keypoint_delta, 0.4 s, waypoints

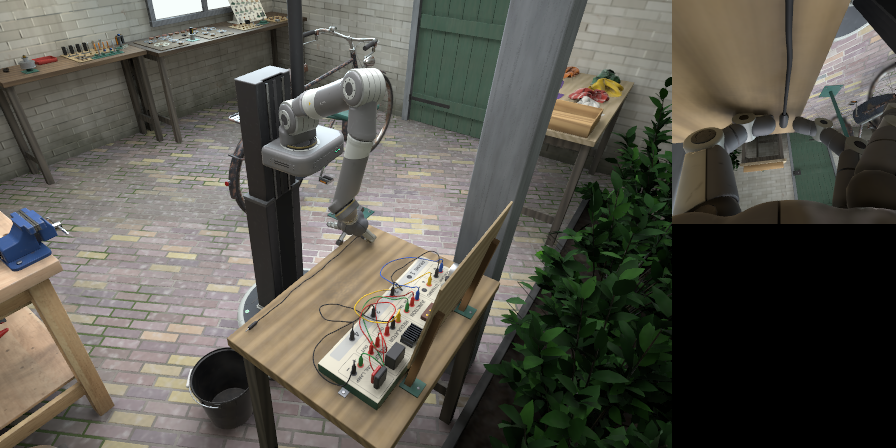R 101 1030 1346, 25 82 52, -79 -14 60, 20, tips 0 -23 158, 30 125 156, 0 21 160, -30 125 157. Base. Camera 1039, 0 59 81, 100 -1 0

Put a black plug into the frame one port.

R499502500493499506507502495t500504500i500500500m500495500r500500500 B500500500
